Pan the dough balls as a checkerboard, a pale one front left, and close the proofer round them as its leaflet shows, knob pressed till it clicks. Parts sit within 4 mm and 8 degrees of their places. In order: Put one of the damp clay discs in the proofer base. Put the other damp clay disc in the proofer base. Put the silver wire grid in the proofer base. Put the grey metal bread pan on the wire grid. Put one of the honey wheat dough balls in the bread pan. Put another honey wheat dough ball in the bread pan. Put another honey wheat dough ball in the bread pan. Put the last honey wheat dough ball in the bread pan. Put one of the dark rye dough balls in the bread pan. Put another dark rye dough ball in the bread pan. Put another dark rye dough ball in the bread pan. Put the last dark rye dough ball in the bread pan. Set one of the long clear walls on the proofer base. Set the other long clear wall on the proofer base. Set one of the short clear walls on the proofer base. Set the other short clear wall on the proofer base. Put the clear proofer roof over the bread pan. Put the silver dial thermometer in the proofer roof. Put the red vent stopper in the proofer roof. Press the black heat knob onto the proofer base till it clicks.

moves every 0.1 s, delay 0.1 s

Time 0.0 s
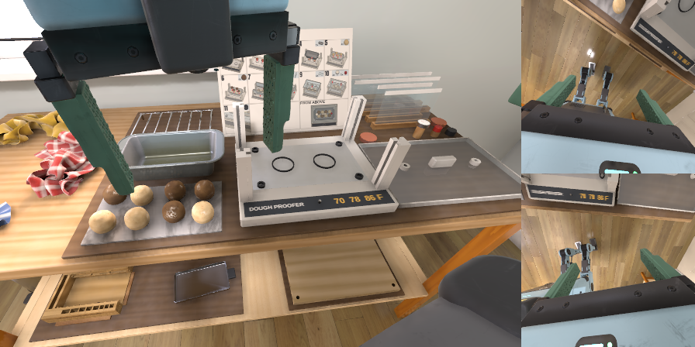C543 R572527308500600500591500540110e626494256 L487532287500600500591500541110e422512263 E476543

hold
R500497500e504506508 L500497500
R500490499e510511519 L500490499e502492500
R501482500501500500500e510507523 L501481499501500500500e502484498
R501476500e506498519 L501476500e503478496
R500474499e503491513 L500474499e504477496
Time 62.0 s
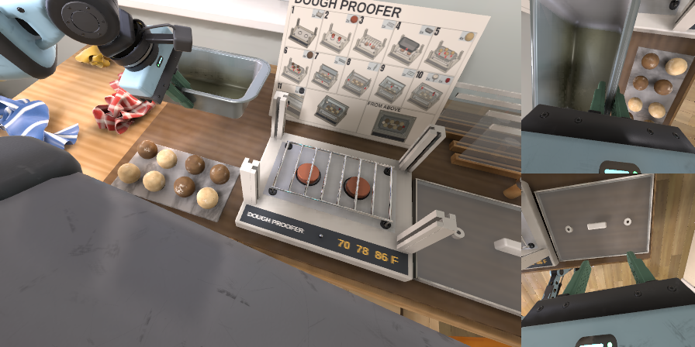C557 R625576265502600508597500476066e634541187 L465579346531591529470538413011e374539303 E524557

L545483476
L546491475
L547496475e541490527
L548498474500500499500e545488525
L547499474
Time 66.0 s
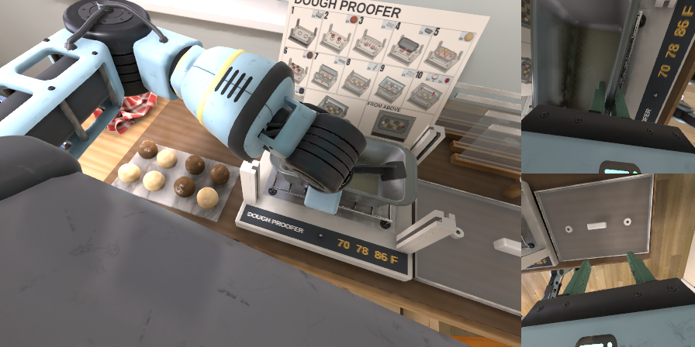C557 R625577265502600508597500476066e634541187 L534604308532590530470539413011e450545329 E524557

hold
hold
L499496498
L498488495
L497476491
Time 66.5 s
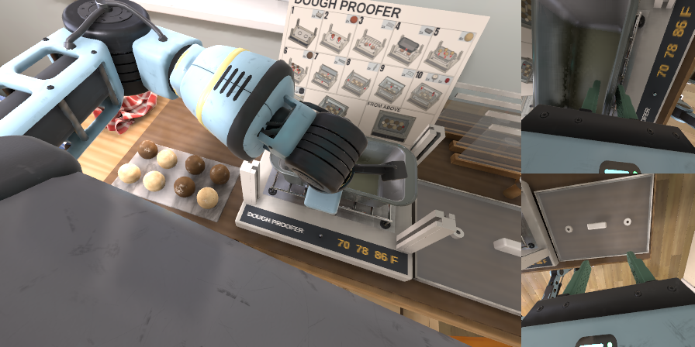C557 R625577265502600508597500476066e634541187 L534603307532590530470539413028e450545329 E524557

L495464487
L489458486499498500500
L478460488497493501500e490474500
L467468495495489502500
L459479502494486502500
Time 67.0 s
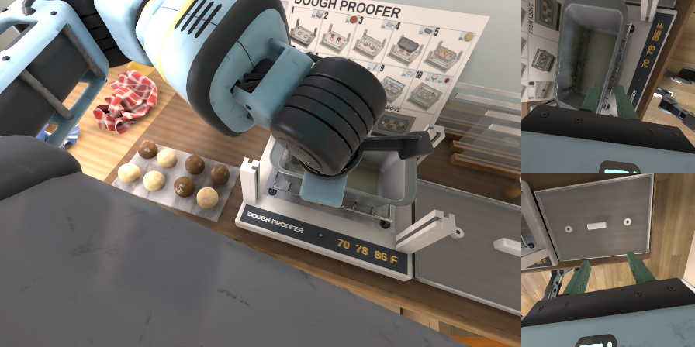C557 R625577265502600508597500476066e634541187 L526583301530591529476537410028e448534330 E524557

L455490507494484501500
L454497510494483501500
L455500511493482502500
L456501512493482502500e455502495
L455501512493483502500e453501491
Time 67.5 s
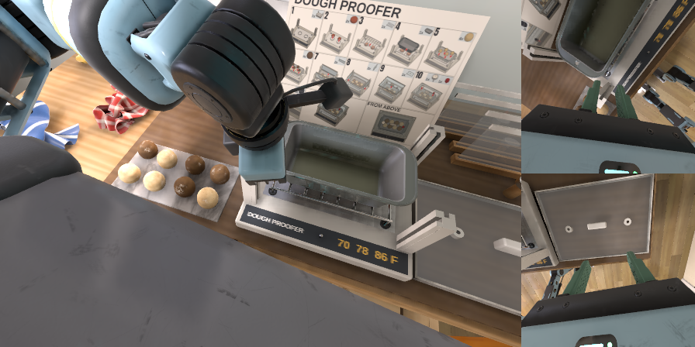C557 R625577265502600508597500476066e634541187 L502579306519595526505525403028e427532330 E524557

L455501511493483502500e453502488
L455501511493483502500
L455501511494483502500
L456500511494483502500
L456501510493484502500
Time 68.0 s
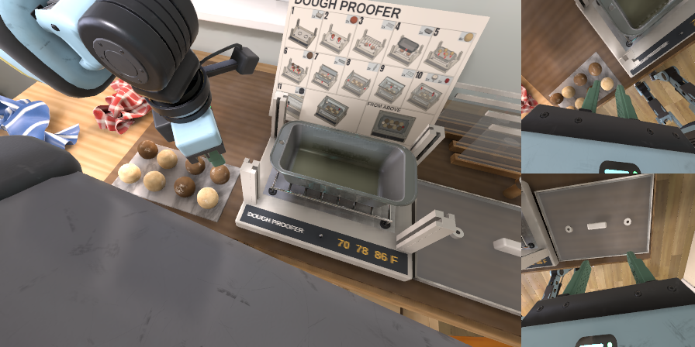C557 R625577265502600508597500476066e634541187 L480579312510598519532515407028e400534322 E524557

L456503510494484502500
L456505511494483502500
L457509511494483502500
L457515511494483501500
L459523510494484501500
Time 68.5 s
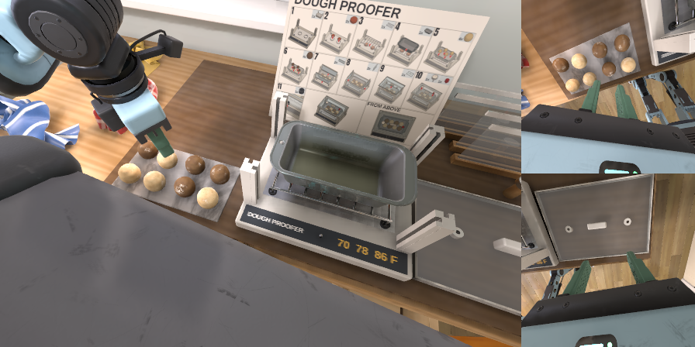C557 R625577265502600508597500476066e634541187 L453583318502600508563504422028e377538307 E524557

L463532508494486502500
L471538507496489502500
L482540504498493501500
L490535502499496500500
L496526501
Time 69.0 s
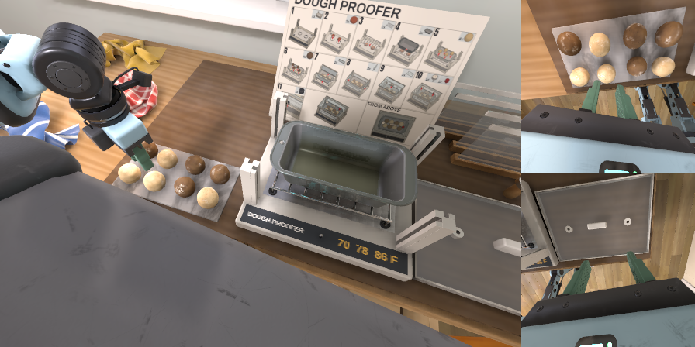C557 R625577265502600508597500476066e634541187 L437602322500600499578500437028e366542293 E524557

L499516500
hold
L500501500
hold
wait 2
L500503500500500500527
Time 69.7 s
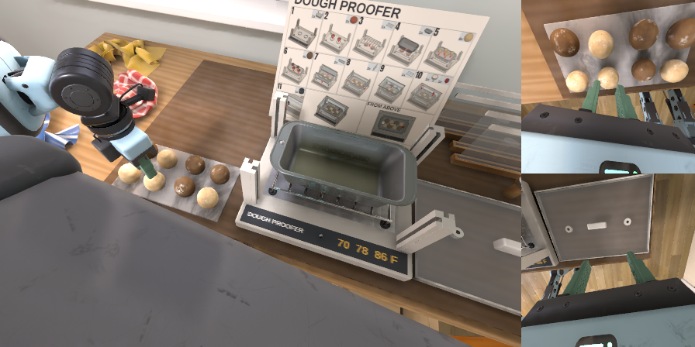C557 R625577265502600508597500476066e634541187 L436608322500600499578500437028e365544292 E524557

L500508500
L501514500501500501500
L501517500
L500518500
L500516500
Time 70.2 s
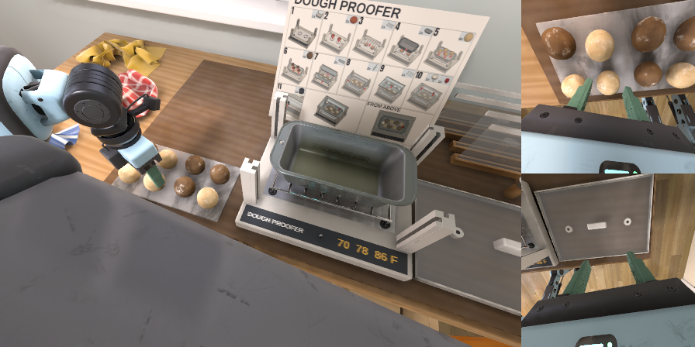C557 R625577265502600508597500476066e634541187 L437613322499600500578501437055e366545293 E524557

L500512500
L500508499
hold
L500501500
hold
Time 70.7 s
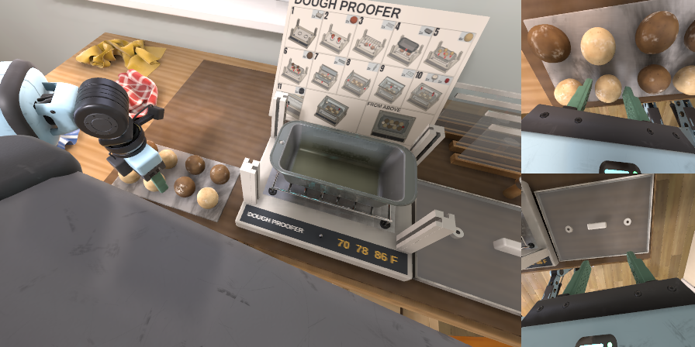C557 R625577265502600508597500476066e634541187 L437619322499600500578501437055e367546294 E524557

hold
L500500500500500500497
hold
L500500500500500500497
hold
L500500500500500500497
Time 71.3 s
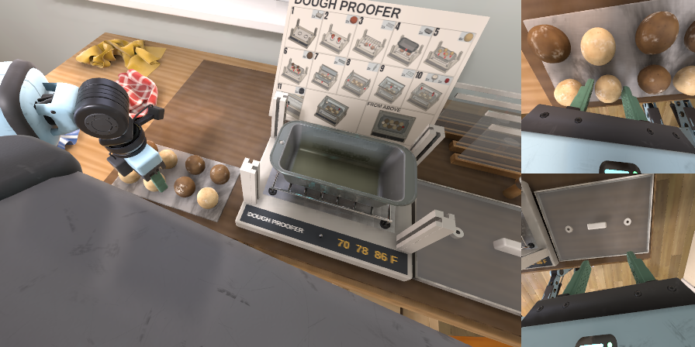C557 R625577265502600508597500476066e634541187 L437619322499600500578501437050e367546294 E524557

hold
L500500500500500500497
hold
L500500500500500500497
hold
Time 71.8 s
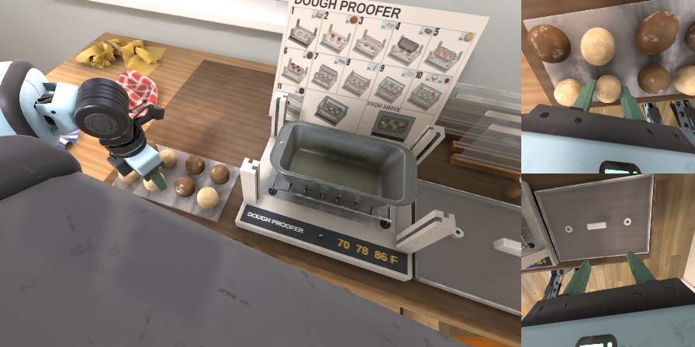C557 R625577265502600508597500476066e634541187 L437619322499600500578501437044e367546294 E524557

L500498500
L500490500500500500497
L500480500
L501466500
L502455500500500500497
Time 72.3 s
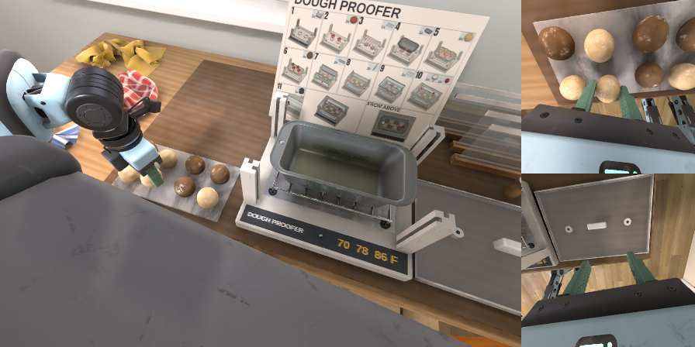C557 R625577265502600508597500476066e634541187 L437613322499600500578501437040e366545293 E524557

L507451500
L514452500500499500500e507491513
L525456499500498500500e517489524
L534462498499497500497
L542470497499496500496
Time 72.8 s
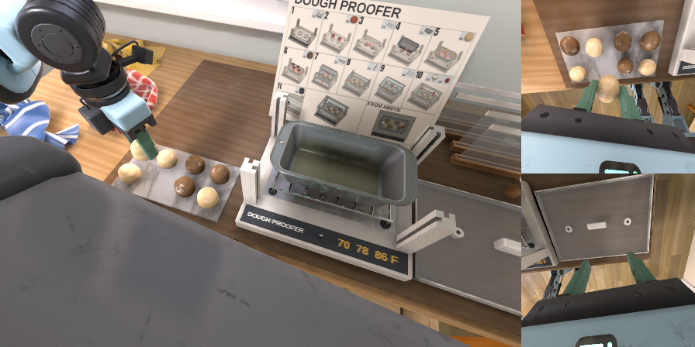C557 R625577265502600508597500476066e634541187 L445587321500600501579501439038e369540298 E524557

L547478497500495500508
L549486496500495500500
L550491496500495500508e548490533
L552494496500495500500e550489529
L553496495500495499500e550490524
